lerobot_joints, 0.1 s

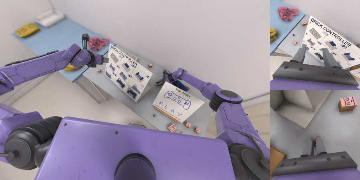R joints 63 30 82 53 115 62 -114, 558 -135 25, -6 64 -76, 100 9 0, 14. L joints 118 82 61 135 39 69 37, 501 268 330, 66 -8 -75, -12 -99 0, 58. Torso joints 832. Base. Head 8 64. Camera 111 9 766, 43 6 -90, 14 -99 0
{"right_j1.pos": 62.7, "right_j2.pos": 30.5, "right_j3.pos": 81.8, "right_j4.pos": 53.1, "right_j5.pos": 114.9, "right_j6.pos": 62.3, "right_j7.pos": -114.4, "right_grip.pos": 15, "left_j1.pos": 117.6, "left_j2.pos": 82.2, "left_j3.pos": 61.3, "left_j4.pos": 135.2, "left_j5.pos": 39.0, "left_j6.pos": 69.3, "left_j7.pos": 36.6, "left_grip.pos": 62, "t1.pos": 831.8, "forward.pos": 0.0, "left.pos": 0.0, "turn_left.pos": 0.0, "pan.pos": 8.1, "tilt.pos": 64.1}

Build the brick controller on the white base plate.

{"right_j1.pos": 63.3, "right_j2.pos": 31.1, "right_j3.pos": 81.7, "right_j4.pos": 54.4, "right_j5.pos": 114.7, "right_j6.pos": 62.2, "right_j7.pos": -113.6, "right_grip.pos": 1, "left_j1.pos": 117.6, "left_j2.pos": 82.2, "left_j3.pos": 61.3, "left_j4.pos": 135.2, "left_j5.pos": 39.0, "left_j6.pos": 69.3, "left_j7.pos": 36.6, "left_grip.pos": 62, "t1.pos": 831.9, "forward.pos": 0.0, "left.pos": 0.0, "turn_left.pos": 0.0, "pan.pos": 8.1, "tilt.pos": 64.0}
